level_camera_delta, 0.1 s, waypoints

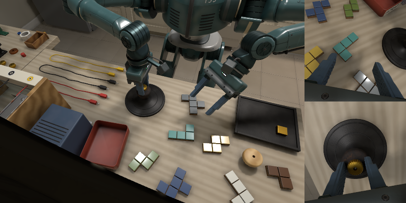R -57 476 394, 1 100 0, -33 0 -94, 35. L 131 447 302, -59 74 -32, -48 0 88, 68. Base. Camera 555, -4 82 57, 100 5 0

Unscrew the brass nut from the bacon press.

R500500501500490500465 L499500500 B500500500
